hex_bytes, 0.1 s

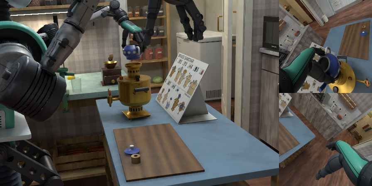R 65 79 753, 0 100 0, 91 -1 42, 96, tips 15 -12 123, 21 106 124, 4 106 125, -13 107 122, -28 104 102. L -42 209 1571, 0 100 -1, -82 1 57, 86, tips 16 4 124, 23 -96 125, 6 -97 125, -10 -43 56, -22 -42 51. Base. Camera 546, -1 26 97, 100 5 0

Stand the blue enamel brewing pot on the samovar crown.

8008008008008008000008008008008008008008008008008008008008008008007BE8488157FB80384F437800800800800800800800800800800800800800800800800800800
